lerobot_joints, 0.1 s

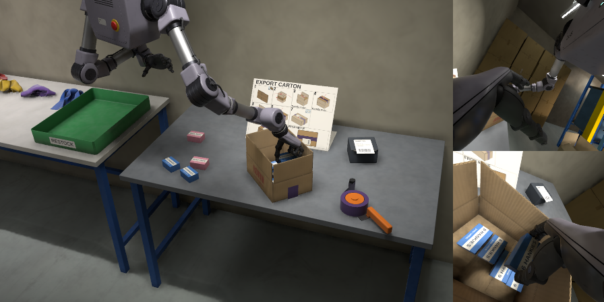R joints -27 43 80 31 -32 29, 258 -597 928, -18 6 -98, 89 -42 -19, 71, tips 15 6 124, 25 92 126, 5 92 125, -12 43 55, -28 40 51. L joints -31 0 131 99 -105 -15, 111 15 1224, -75 -64 -18, -53 74 -42, 96, tips 15 12 123, 26 -104 125, 5 -107 125, -16 -107 121, -40 -102 103. Torso joints 728. Base. Camera -1082 -1625 2043, 59 61 -54, 69 -72 -7
{"right_j1.pos": -26.9, "right_j2.pos": 43.5, "right_j3.pos": 80.0, "right_j4.pos": 31.3, "right_j5.pos": -32.3, "right_j6.pos": 28.6, "right_grip.pos": 74, "right_thumb_x.pos": 14.9, "right_thumb_y.pos": 6.0, "right_thumb_z.pos": 124.3, "right_index_x.pos": 24.6, "right_index_y.pos": 92.2, "right_index_z.pos": 125.6, "right_middle_x.pos": 5.0, "right_middle_y.pos": 91.5, "right_middle_z.pos": 125.2, "right_ring_x.pos": -11.8, "right_ring_y.pos": 42.7, "right_ring_z.pos": 55.4, "right_little_x.pos": -27.8, "right_little_y.pos": 40.2, "right_little_z.pos": 50.6, "left_j1.pos": -31.2, "left_j2.pos": 0.0, "left_j3.pos": 131.0, "left_j4.pos": 99.1, "left_j5.pos": -104.9, "left_j6.pos": -14.9, "left_grip.pos": 100, "left_thumb_x.pos": 15.1, "left_thumb_y.pos": 12.1, "left_thumb_z.pos": 123.1, "left_index_x.pos": 25.8, "left_index_y.pos": -104.4, "left_index_z.pos": 124.8, "left_middle_x.pos": 5.0, "left_middle_y.pos": -106.5, "left_middle_z.pos": 125.0, "left_ring_x.pos": -16.1, "left_ring_y.pos": -106.5, "left_ring_z.pos": 121.3, "left_little_x.pos": -39.7, "left_little_y.pos": -101.9, "left_little_z.pos": 103.1, "t1.pos": 728.4, "forward.pos": 0.0, "left.pos": 0.0, "turn_left.pos": 0.0}

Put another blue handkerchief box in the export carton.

{"right_j1.pos": -18.1, "right_j2.pos": 36.2, "right_j3.pos": 67.2, "right_j4.pos": 32.2, "right_j5.pos": -28.8, "right_j6.pos": 17.1, "right_grip.pos": 58, "right_thumb_x.pos": 16.9, "right_thumb_y.pos": 26.0, "right_thumb_z.pos": 123.3, "right_index_x.pos": 24.6, "right_index_y.pos": 82.2, "right_index_z.pos": 126.6, "right_middle_x.pos": 5.0, "right_middle_y.pos": 79.5, "right_middle_z.pos": 124.2, "right_ring_x.pos": -11.7, "right_ring_y.pos": 42.7, "right_ring_z.pos": 55.3, "right_little_x.pos": -27.5, "right_little_y.pos": 39.9, "right_little_z.pos": 50.7, "left_j1.pos": -31.2, "left_j2.pos": 0.0, "left_j3.pos": 131.0, "left_j4.pos": 99.1, "left_j5.pos": -104.9, "left_j6.pos": -14.9, "left_grip.pos": 100, "left_thumb_x.pos": 15.2, "left_thumb_y.pos": 12.1, "left_thumb_z.pos": 123.2, "left_index_x.pos": 26.2, "left_index_y.pos": -106.1, "left_index_z.pos": 124.1, "left_middle_x.pos": 5.0, "left_middle_y.pos": -106.3, "left_middle_z.pos": 125.0, "left_ring_x.pos": -16.2, "left_ring_y.pos": -105.9, "left_ring_z.pos": 122.0, "left_little_x.pos": -39.3, "left_little_y.pos": -102.3, "left_little_z.pos": 103.6, "t1.pos": 728.4, "forward.pos": 0.0, "left.pos": 0.0, "turn_left.pos": 0.0}
